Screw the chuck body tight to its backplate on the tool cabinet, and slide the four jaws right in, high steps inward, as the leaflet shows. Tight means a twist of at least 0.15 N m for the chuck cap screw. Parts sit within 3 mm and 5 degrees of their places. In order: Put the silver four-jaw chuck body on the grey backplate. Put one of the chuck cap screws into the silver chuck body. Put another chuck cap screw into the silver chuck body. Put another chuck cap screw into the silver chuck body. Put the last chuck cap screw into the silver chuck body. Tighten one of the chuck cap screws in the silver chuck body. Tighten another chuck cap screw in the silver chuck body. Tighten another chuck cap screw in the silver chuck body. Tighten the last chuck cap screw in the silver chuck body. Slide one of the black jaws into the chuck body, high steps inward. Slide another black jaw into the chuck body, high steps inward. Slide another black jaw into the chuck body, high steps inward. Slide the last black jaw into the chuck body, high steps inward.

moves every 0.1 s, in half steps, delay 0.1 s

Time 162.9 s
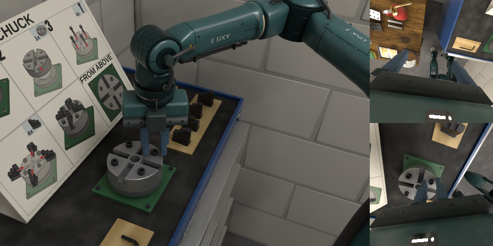C539 R493628379501600500597499523022e558570416 L457575274499600500539500592110e498530211

R500500500500386500500e500500500
R500500500500388500500
R500500498500388500500
R500500500500388500500
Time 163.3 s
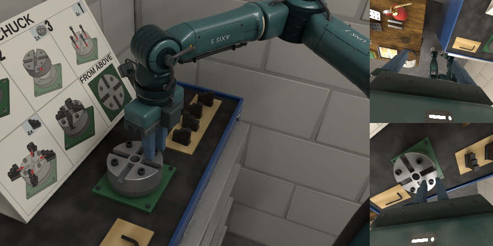C539 R493628379500600501548499588022e558571417 L457575274499600500539500592110e498529211

R500500500500388500500
R500500500500414500500e500500500
R500500500500458500500
hold
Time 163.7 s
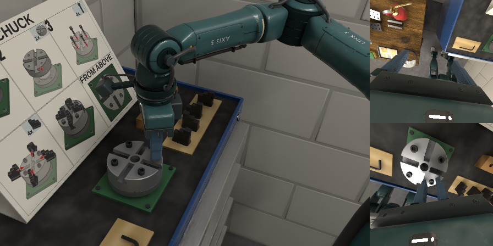C539 R493628379500600500474500597022e558572417 L457575274499600500539500592110e498529211

hold
R500500500500500500478
hold
hold
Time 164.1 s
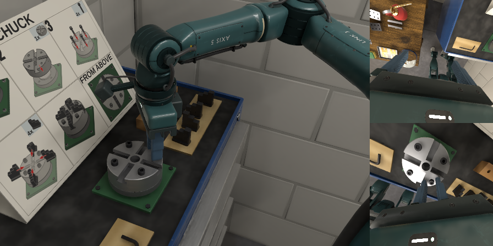C539 R493628379500600500469500595018e558572417 L457575274499600500539500592110e498529211

hold
R500500500500508500500
R500500500500546500500
R500500500500590500500
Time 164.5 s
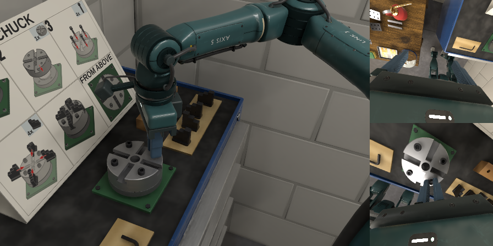C539 R493628379500600500471500596010e558572417 L457575274499600500539500592110e498529211

R500500500500608500500e496492496
R500500500500612500500
R500500500500614500500
R500500500500614500500
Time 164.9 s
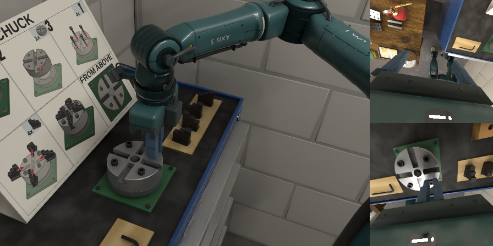C539 R493628379500600501542499591010e558571417 L457575274499600500539500592110e498530211

R500500500500612500500
R500500500500612500500e502490500
R500500500500612500500
R500500500500614500500
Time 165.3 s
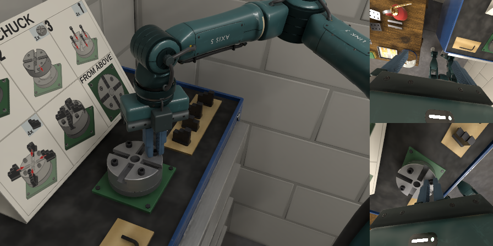C539 R493628379500600501596500529010e558570416 L457575274499600500539500592110e498530211

R502500500500614500500
R502500500500612500500
R502500500500612500500e500488498
R502500500500614500500
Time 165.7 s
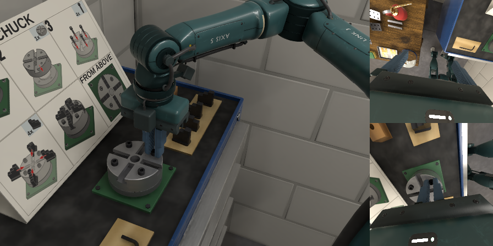C539 R493628379500600500586500449010e558570416 L457575274499600500539500592110e498530211

R502500500500614500500
R502500500500614500500
R500500500500614500500
R500500498500608500500
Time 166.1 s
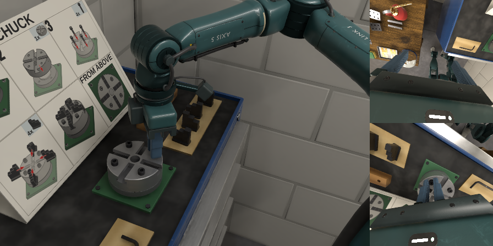C539 R493628379500600500520500402012e559568416 L457575274499600500539500592110e498530211

R500500500500568500500
R500500500500524500500
hold
hold
